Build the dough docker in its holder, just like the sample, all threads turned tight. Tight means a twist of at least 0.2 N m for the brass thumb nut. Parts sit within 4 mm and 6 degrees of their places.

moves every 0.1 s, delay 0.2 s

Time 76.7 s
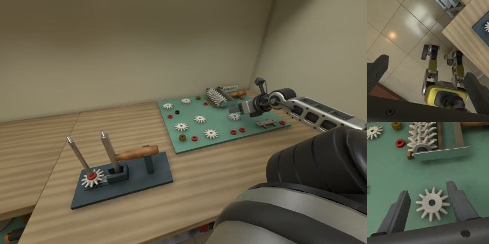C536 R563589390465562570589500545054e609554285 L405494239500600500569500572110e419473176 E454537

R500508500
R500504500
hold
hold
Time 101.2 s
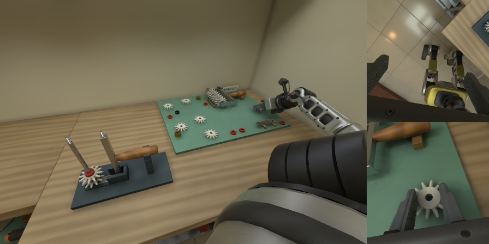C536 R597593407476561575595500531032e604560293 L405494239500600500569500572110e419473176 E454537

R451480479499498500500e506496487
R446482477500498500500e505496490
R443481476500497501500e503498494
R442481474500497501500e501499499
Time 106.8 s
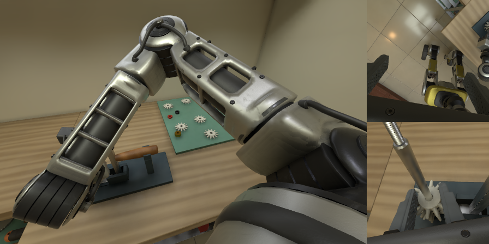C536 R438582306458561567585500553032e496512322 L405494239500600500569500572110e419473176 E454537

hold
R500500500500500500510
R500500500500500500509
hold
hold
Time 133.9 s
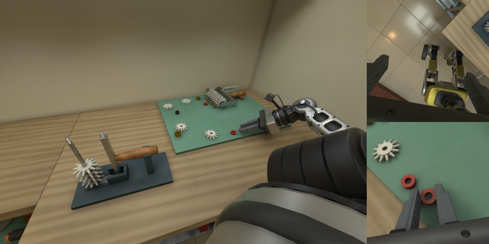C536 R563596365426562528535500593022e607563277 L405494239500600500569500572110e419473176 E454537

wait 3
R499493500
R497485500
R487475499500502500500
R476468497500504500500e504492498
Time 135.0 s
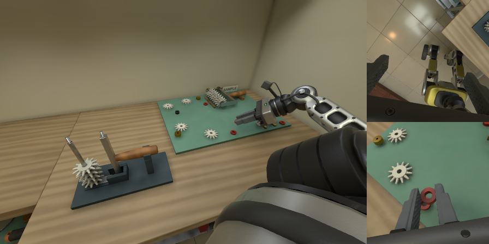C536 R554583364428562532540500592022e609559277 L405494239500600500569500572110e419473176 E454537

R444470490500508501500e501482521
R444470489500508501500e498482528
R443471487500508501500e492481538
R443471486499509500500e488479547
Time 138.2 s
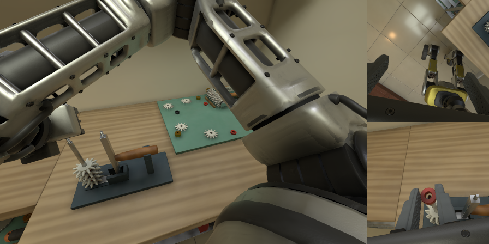C536 R439550305464562570589500546022e504495319 L405494239500600500569500572110e419473176 E454537

R499513500
R500516500
R500519499
R500523500
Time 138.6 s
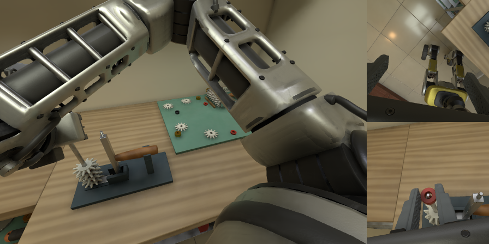C536 R438554306464562570589500546022e503497319 L405494239500600500569500572110e419473176 E454537

R500529500e490512499
R500533500e488514499
R501532500e488516499
R500528500
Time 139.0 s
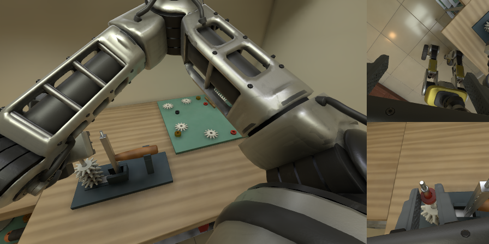C536 R438565306464562570589500546022e500501320 L405494239500600500569500572110e419473176 E454537

R500520500
R500511500
hold
R500501500
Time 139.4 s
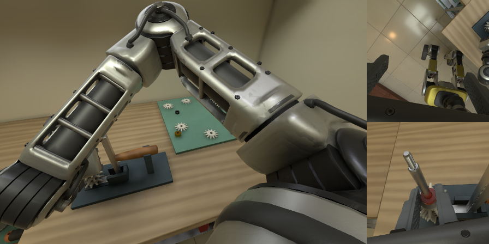C536 R438575306463562570589500546022e496507319 L405494239500600500569500572110e419473176 E454537

hold
hold
R500500500500500500510
hold
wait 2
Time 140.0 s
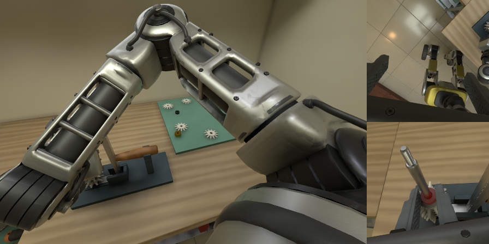C536 R438576306463562570589500546023e495508320 L405494239500600500569500572110e419473176 E454537

R501497499
R502491497
R504483491
R508476482
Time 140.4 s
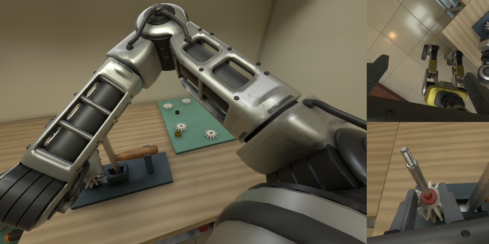C536 R439575306463562570589500546032e495508320 L405494239500600500569500572110e419473176 E454537

R503470490500501500522
R491466515500502500500
R485467540e526485510
R488472553500502500500
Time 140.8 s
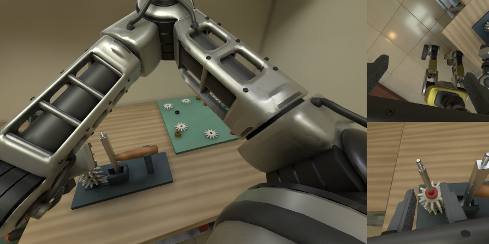C536 R440564302464562570589500546051e496503318 L405494239500600500569500572110e419473177 E454537

R497479558500502500500
R506487561500502500500
R515495562
R521500560500501501500e544508519
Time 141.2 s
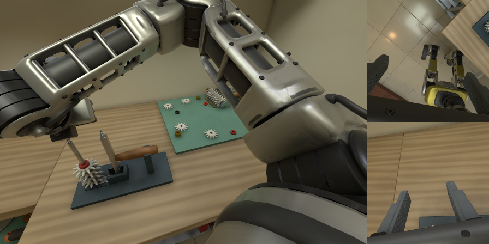C536 R436553324466562571590500543054e509499324 L405494239500600500569500572110e419473176 E454537

R525505558500503500500e541509515
R528508557501505500500e538513513
R531511555501506500500e536515511
R534513554500506500500e535514508
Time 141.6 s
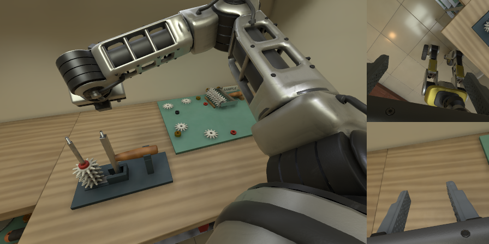C536 R445554350469562572592500540054e527502333 L405494239500600500569500572110e419473176 E454537

R535515552500506500500e534515506
R536517551500506500500e532515504
R537518549500505500500e529516503
R538518549500505500500e527517502
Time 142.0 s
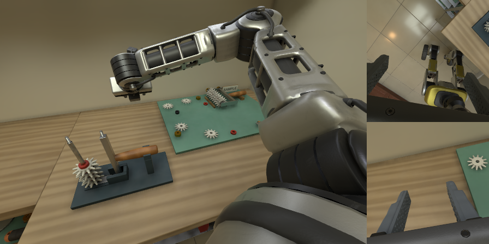C536 R459560373475562575595500532054e542509336 L405494239500600500569500572110e419473176 E454537

R538519548500505500500e526521501
R539520547501505500500
R540520547501505500500
R540521546500505500500
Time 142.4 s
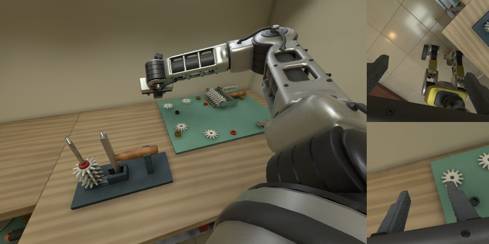C536 R475568394481562576597500525054e554516337 L405494239500600500569500572110e419473176 E454537

R540521544500505500500
R539522543500504501500
R535519539500503501500
R529516531501503500500
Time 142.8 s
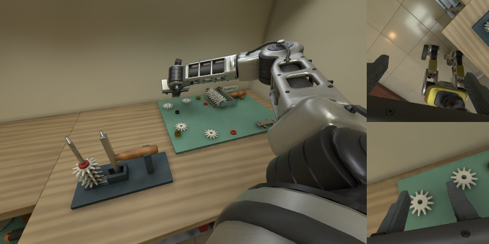C536 R492577413486562577598500518054e560523337 L405494239500600500569500572110e419473176 E454537

R523513524501503500500
R519511520500502500500
R513507514
R505503506
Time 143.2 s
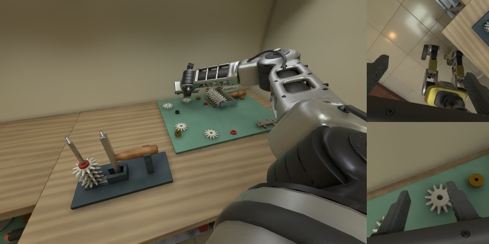C536 R504584426489562578599500513054e561527337 L405494239500600500569500572110e419473176 E454537

hold
hold
hold
R500504500
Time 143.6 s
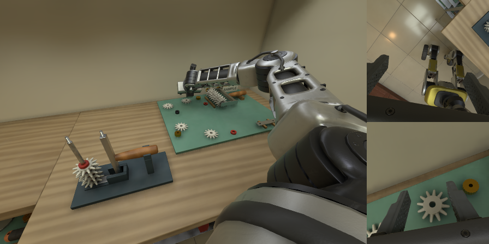C536 R507585429490562578599500513054e561528337 L405494239500600500569500572110e419473176 E454537

R500510500
R500516500
R499520500
R500518500
R500513500
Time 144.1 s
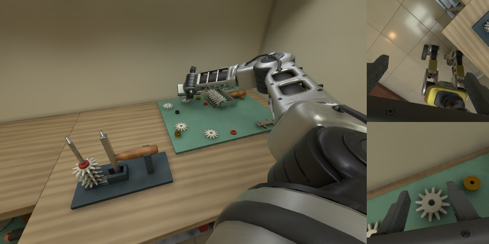C536 R507589429490562578599500513054e560530338 L405494239500600500569500572110e419473176 E454537

R500506500
R500503500
R500501500
hold
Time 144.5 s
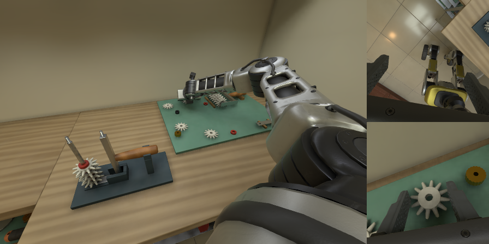C536 R507595429490562578599500513054e558532338 L405494239500600500569500572110e419473176 E454537

hold
R500500500500501500472
hold
hold
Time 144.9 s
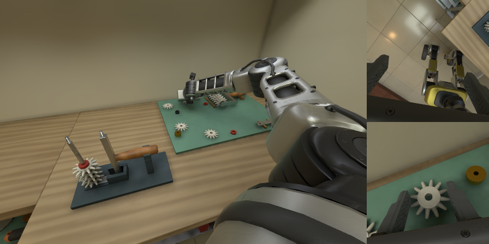C536 R507595429490562578599500513054e558532338 L405494239500600500569500572110e419473176 E454537

hold
hold
R500500500500500500493
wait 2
R499493499
R498484497500499500500
R493474487500498500500
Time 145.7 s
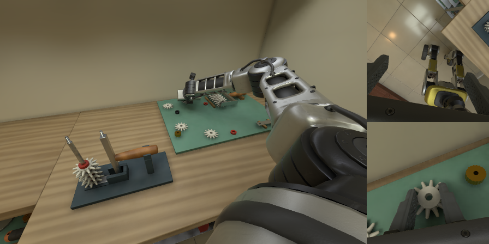C536 R507595429490562578599500512032e558532338 L405494239500600500569500572110e419473176 E454537

R488469475500498500500
R481467461500497500500e519487493
R476469452500495500500
R474471447500494500500
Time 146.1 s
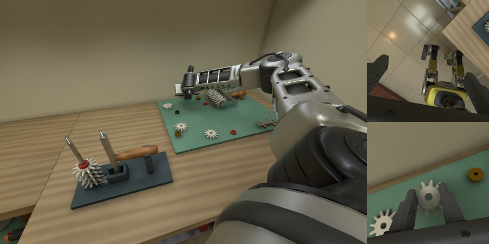C536 R503584421488562578599500515032e563529337 L405494239500600500569500572110e419473176 E454537

R473472445500494500500
R472473444500495500500
R472474444499495500500e497489500
R471474443499494499500e492487502
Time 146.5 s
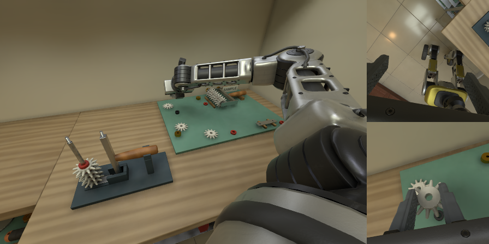C536 R492571399481561577597500523032e570526334 L405494239500600500569500572110e419473176 E454537

R471475443500493499500e487486503
R471478442500493500500e482485504
R471478442500493500500e476481504
R470480441499493500500
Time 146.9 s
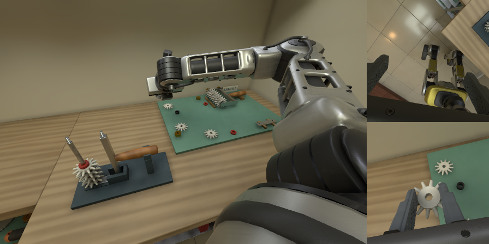C536 R480560375475561575595500532032e567521335 L405494239500600500569500572110e419473176 E454537

R470482440499494500500
R470484440500495500500
R470485440500495500500e451474498
R470488440499495500500e446473492
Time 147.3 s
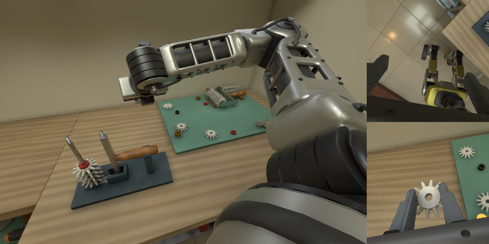C536 R468552350468561572591500540032e555513336 L405494239500600500569500572110e419473176 E454537

R470490440500495500500e443476488
R470494439500495500500e440480483
R471497440499495500500e440484477
R473500445499496500500e446488476
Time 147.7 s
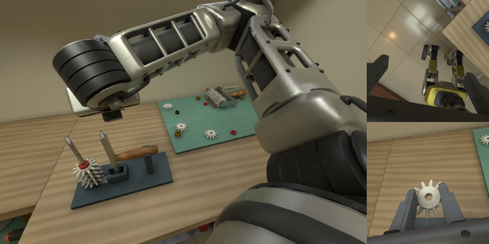C536 R456547324463561570588500547032e533503334 L405494239500600500569500572110e419473176 E454537

R477503453500496500500e456487473
R483504466500496500500e471485476
R490502479e484489484
R496501491
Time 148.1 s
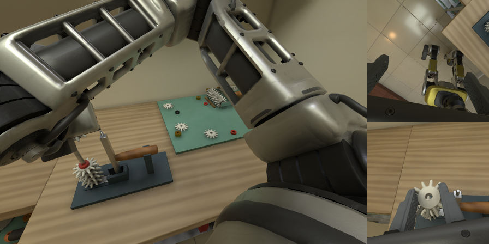C536 R445547302459561567585500552032e510496323 L405494239500600500569500572110e419473176 E454537

hold
R499500500
hold
R499500501
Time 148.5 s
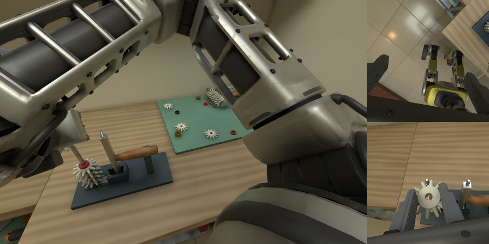C536 R443548298458562567585500553032e505494319 L405494239500600500569500572110e419473176 E454537

R496500507
R492501513
R490502516
R490502516
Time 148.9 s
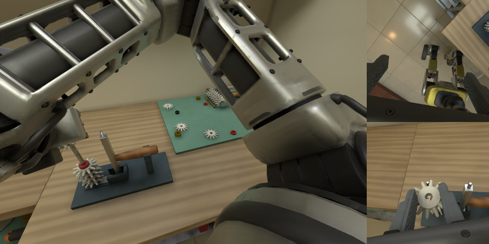C536 R442548300458561567585500553032e506494319 L405494239500600500569500572110e419473176 E454537

R492502512
R495502507
R498506503
R499510501
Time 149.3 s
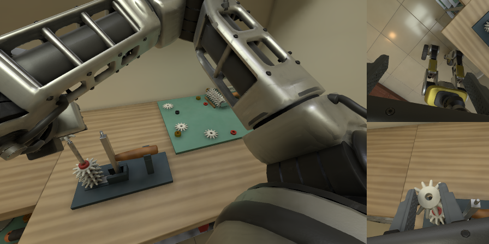C536 R438549306458562567585500553032e507496321 L405494239500600500569500572110e419473176 E454537

R500514500
R500515500
R500518499
R500521499e493507500
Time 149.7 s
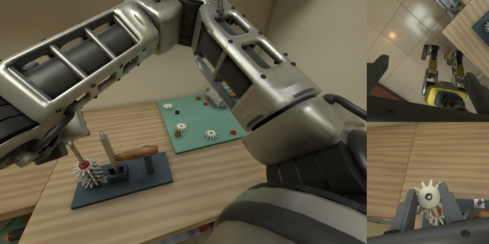C536 R438553306458562567585500553032e506498322 L405494239500600500569500572110e419473176 E454537

R500526500e492510500
R500530500e490514501
R500529500e490515501
R500525500
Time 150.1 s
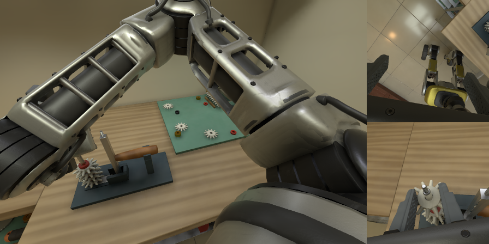C536 R438563306458562567585500553032e503502322 L405494239500600500569500572110e419473176 E454537

R500518500
R500510500
R500504500
hold
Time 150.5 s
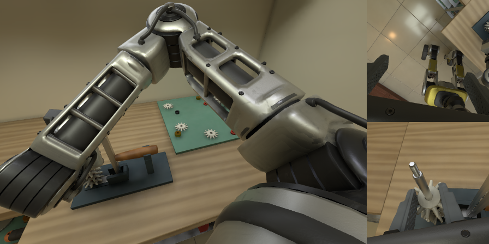C536 R438572306458561567585500553032e499508322 L405494239500600500569500572110e419473176 E454537

hold
hold
R500500500500500500510
hold
hold
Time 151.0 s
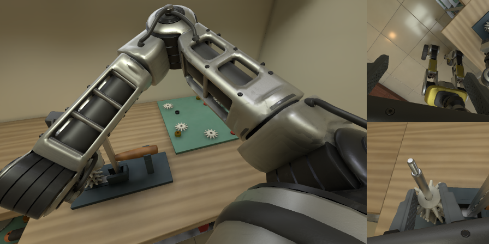C536 R438573306458562567585500553032e499508323 L405494239500600500569500572110e419473176 E454537

hold
R500496500
R500490500
R500478500
R500464500
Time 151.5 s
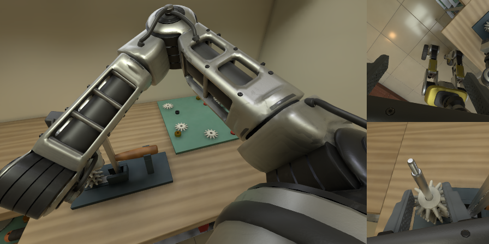C536 R438573306458562567585500553042e499508323 L405494239500600500569500572110e419473176 E454537

R499451503500500500495e518474498
R495443508500499500500e522472498
R493448520500497500500e528480504
R493464536500495500500e533493512
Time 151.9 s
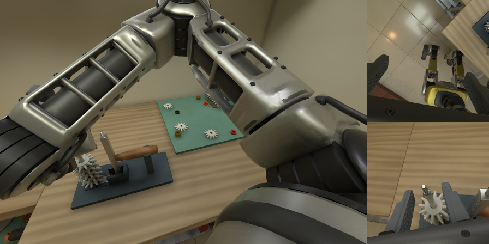C536 R438558306458562567585500553037e504501322 L405494239500600500569500572110e419473176 E454537

R505483546500495500500
R526498547500495500500
R543509540500494500500
R552515534500495500500e572523518
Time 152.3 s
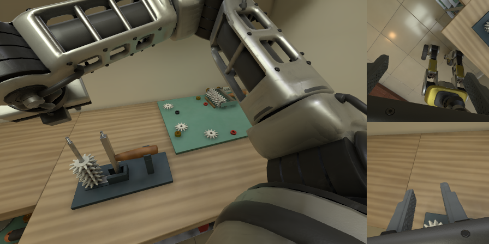C536 R436543320454562564582500558037e519497327 L405494239500600500569500572110e419473176 E454537

R555518528500493500500e578528509
R555519524500489500500e586538500
R555520520500487500500e591548489
R555521519500487500500e587553474
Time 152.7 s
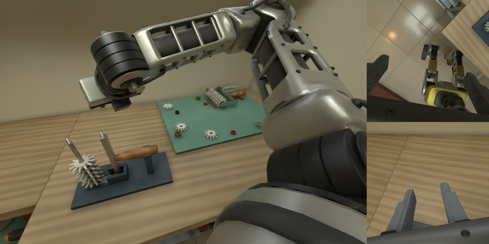C536 R457548335449562560576500565037e549506335 L405494239500600500569500572110e419473176 E454537

R554521517500488500500
R554521516500488500500
R555522516500489500500
R557523516500490500500
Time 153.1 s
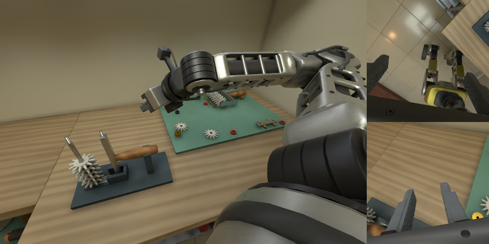C536 R479556343438562549562500578037e585528325 L405494239500600500569500572110e419473176 E454537

R558523515501490500500
R559523515501490499500e522527442
R559523515501490499500e513522452
R558524514500490499500e506519463
